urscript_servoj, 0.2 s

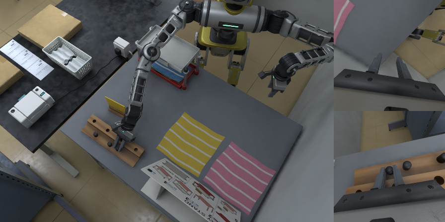R joints 82 31 -115 31 -101 30 -134, 719 -453 28, 65 -30 -69, -42 -91 0, 21. L joints 109 55 -91 114 106 -99 -30, 385 222 212, 0 0 -100, -100 -1 0, 41. Torso joints 336. Base. Camera 1080 -139 1236, -44 -8 -89, -17 99 -1
servoj([1.4371, 0.5401, -2.0082, 0.5434, -1.7675, 0.5275, -2.3445]) # right
rq_move(207) # right
servoj([1.9076, 0.9648, -1.5898, 1.9835, 1.8527, -1.7334, -0.5168]) # left
rq_move(161) # left
set_torso([0.336])
set_base([0.000, 0.000, 0.0000])

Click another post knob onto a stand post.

servoj([1.4401, 0.5422, -2.0090, 0.5478, -1.7690, 0.5294, -2.3425]) # right
rq_move(255) # right
set_base([0.000, 0.000, -0.0001])
